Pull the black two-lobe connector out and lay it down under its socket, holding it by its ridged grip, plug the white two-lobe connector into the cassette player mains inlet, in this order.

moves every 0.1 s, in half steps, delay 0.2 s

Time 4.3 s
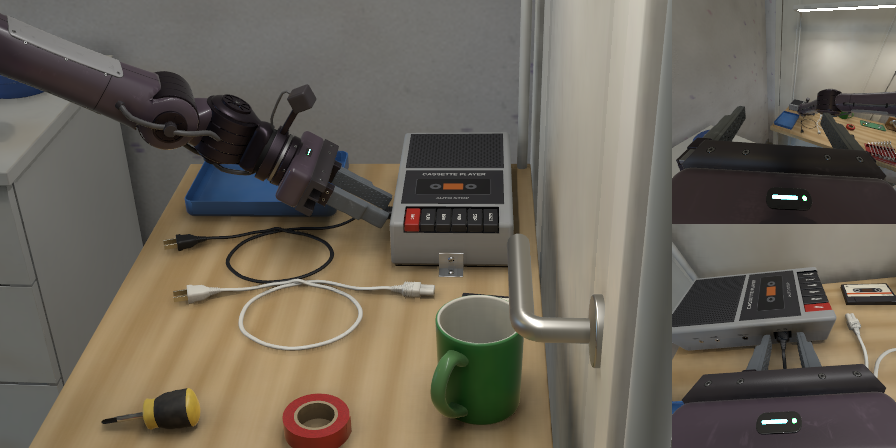C530 R506650517586550489487500401036e390571494 L316548520596508528528504404110e217603474

hold
R499498498500500500472
hold
hold
hold
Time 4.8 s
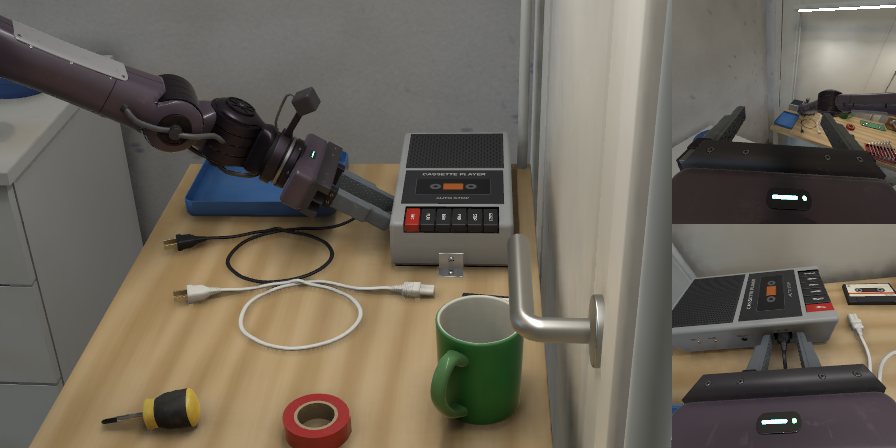C530 R507650518586550489487500401036e391572493 L316548520596508528528504404110e217603474

hold
R500498496
R498498497
R494498499501500502500
R488498500
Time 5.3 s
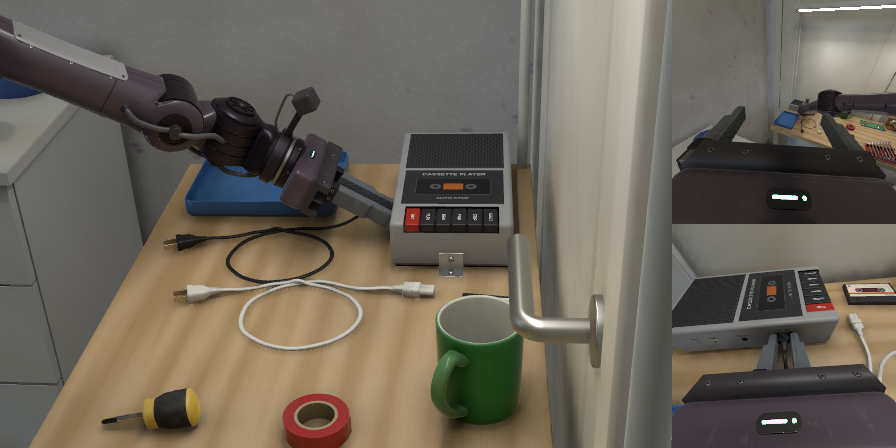C530 R507650518586550489487500401018e391572493 L316548520596508528528504404110e217603474

R487500501
R482500502499498503500
R480500503
R478500502
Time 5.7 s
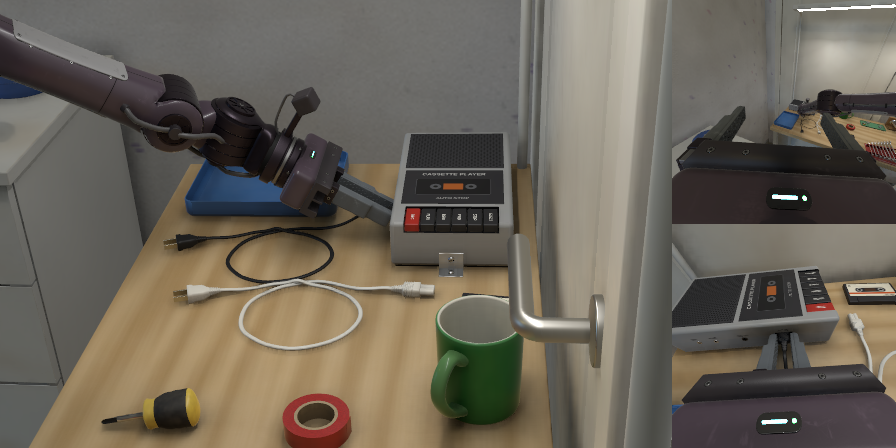C530 R507650518586550490488500401018e390572493 L316548520596508528527504404110e217603474

L494500499
R476500503
R473500505 L493498497
R473500503 L495498496
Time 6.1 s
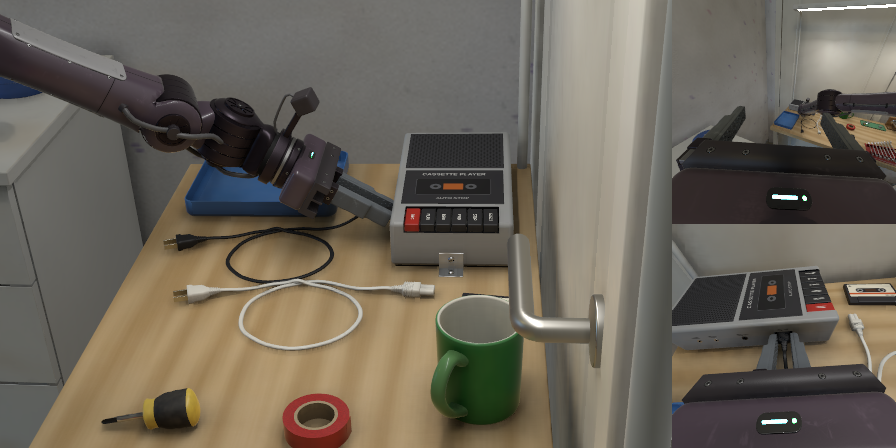C530 R507650518586550490488500401018e389571494 L316548520596508528528504404110e217603473

R475498501501500502500
R479498501
R484498501500502500500
R485498498 L501498497
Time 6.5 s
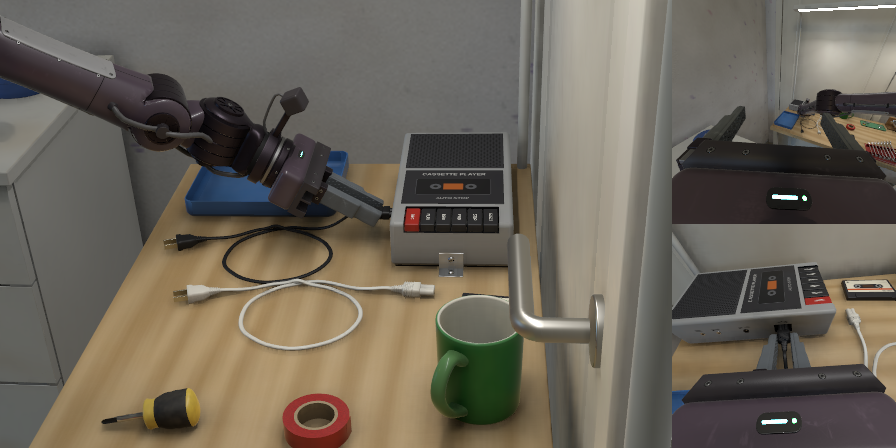C530 R502650518585551490489500401018e386570495 L315548520596508528528504404110e216603473

R483498496 L501498497
R483498496
R487496501
hold
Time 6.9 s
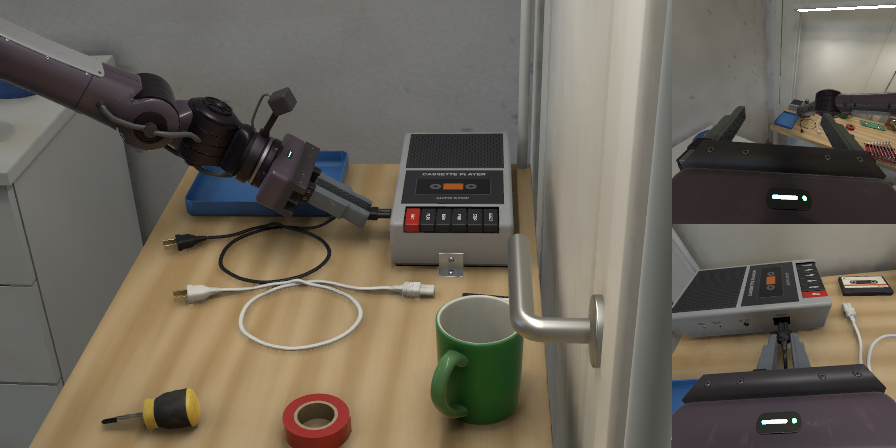C530 R499650518585551489488500401018e384570495 L316548520596508528527504404110e217603474

hold
hold
R499502498501500502500
R499506498501500506500
R499508498501500509500
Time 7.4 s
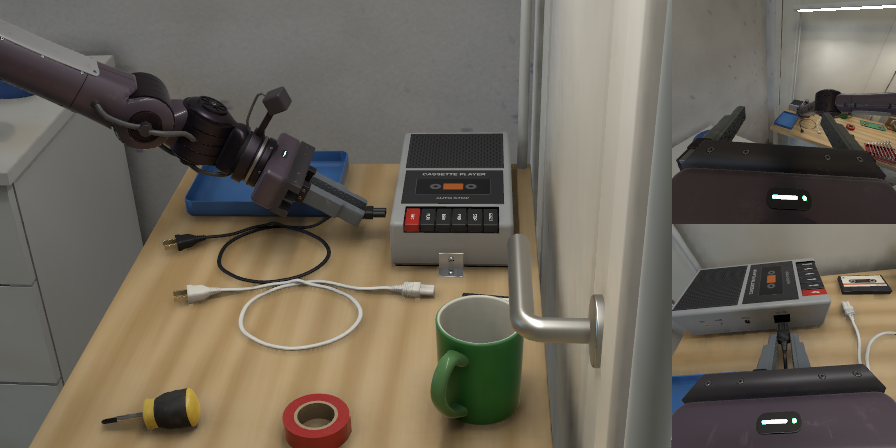C530 R499650518585551489487500401018e383569496 L316548520596508528527504404110e217603474

R499508498501500509500
R499508498501500509500
R499508498502500511500
R499508498502500511500
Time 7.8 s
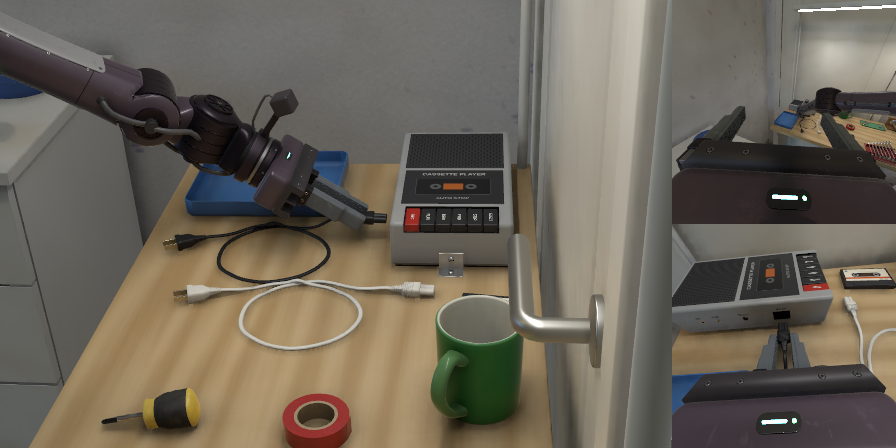C530 R499652519582556489487500401018e386568495 L316548520596508528528504404110e217603474

R497506499501500509500
R499506498503500508500
R499506498501500506500e507508496
R499506498500500504500e504512495
